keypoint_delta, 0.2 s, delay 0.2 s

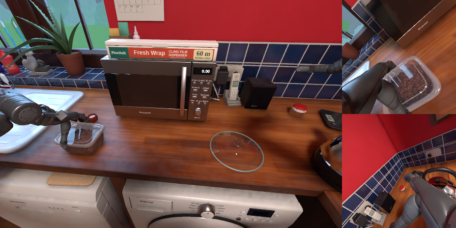R 402 133 374, -8 42 90, 100 0 9, 96, tips 15 -36 106, 21 130 107, 4 130 108, -13 131 104, -30 123 86. L -381 421 424, 0 100 0, -15 0 -99, 96, tips 15 22 118, 21 -117 118, 4 -114 121, -12 -115 117, -28 -106 101. Base. Head 0 34. Camera 1392, 0 60 80, 100 0 0

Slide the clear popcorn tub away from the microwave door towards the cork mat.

R500500500i500500501m500500500l500501498 L434501502499499498499500499t498491503i499510504m500503501r500504502l500500500 B500500500 E499500
